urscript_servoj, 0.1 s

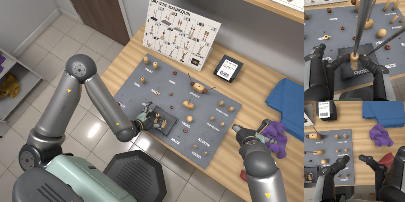R joints 140 62 -126 113 -70 1 -131, 586 -358 265, 50 0 -86, -1 -100 0, 23, tips 0 -21 144, 23 103 129, 0 19 146, -23 102 129. L joints 114 6 -122 134 -68 -44 -69, 474 15 98, 67 -18 -72, -27 -96 -1, 17, tips 0 18 145, 23 -77 146, 0 -16 147, -23 -78 145. Torso joints 652. Base. Camera 304 -163 1049, 22 25 -94, 55 -83 -9
servoj([2.4519, 1.0771, -2.2028, 1.9778, -1.2158, 0.0232, -2.2783]) # right
rq_move(209) # right
set_thumb([0.000, -0.021, 0.144]) # right
set_index([0.023, 0.103, 0.129]) # right
set_middle([0.000, 0.019, 0.146]) # right
set_ring([-0.023, 0.102, 0.129]) # right
servoj([1.9852, 0.1065, -2.1364, 2.3388, -1.1799, -0.7683, -1.2067]) # left
rq_move(221) # left
set_thumb([0.000, 0.018, 0.145]) # left
set_index([0.023, -0.077, 0.146]) # left
set_middle([0.000, -0.016, 0.147]) # left
set_ring([-0.023, -0.078, 0.145]) # left
set_torso([0.652])
set_base([0.000, 0.000, 0.0000])

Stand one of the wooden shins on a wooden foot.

rq_move(206) # right
set_thumb([0.000, -0.023, 0.144]) # right
set_index([0.023, 0.103, 0.130]) # right
set_middle([0.000, 0.021, 0.146]) # right
set_ring([-0.023, 0.103, 0.129]) # right
servoj([1.9853, 0.1071, -2.1361, 2.3405, -1.1794, -0.7673, -1.2064]) # left
rq_move(250) # left
set_thumb([0.000, 0.008, 0.141]) # left
set_middle([0.000, -0.001, 0.141]) # left
set_base([0.000, 0.000, 0.0001])
